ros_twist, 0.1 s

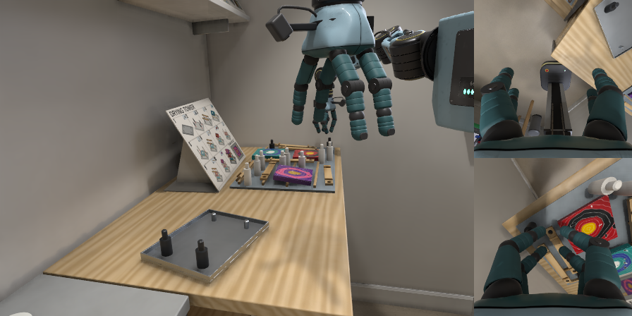R -37 -755 109, 0 0 -100, 91 41 0, 19, tips 18 -18 131, 19 18 131, -19 17 131, -19 -18 131. L 497 38 303, 0 0 -100, 0 -100 0, 112, tips 19 66 131, 19 -66 131, -19 -66 131, -19 66 131. Base. Camera 755 387 372, -31 -91 -26, -94 34 -6

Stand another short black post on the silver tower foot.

right_twist: {linear: {x: -0.007, y: 0.000, z: 0.001}, angular: {x: 0.00, y: 0.00, z: 0.00}}
right_gripper: {position: 0.020}
right_thumb: {thumb_x: 0.000, thumb_y: 0.000, thumb_z: 0.000}
right_index: {index_x: 0.000, index_y: 0.000, index_z: 0.000}
right_middle: {middle_x: 0.000, middle_y: 0.000, middle_z: 0.000}
right_ring: {ring_x: 0.000, ring_y: 0.000, ring_z: 0.000}
left_twist: {linear: {x: -0.007, y: 0.002, z: 0.003}, angular: {x: 0.00, y: 0.00, z: 0.00}}
left_gripper: {position: 0.112}
left_thumb: {thumb_x: 0.000, thumb_y: 0.000, thumb_z: 0.000}
left_index: {index_x: 0.000, index_y: 0.000, index_z: 0.000}
left_middle: {middle_x: 0.000, middle_y: 0.000, middle_z: 0.000}
left_ring: {ring_x: 0.000, ring_y: 0.000, ring_z: 0.000}
cmd_vel: {linear: {x: -0.102, y: -0.161}, angular: {z: -0.01}}
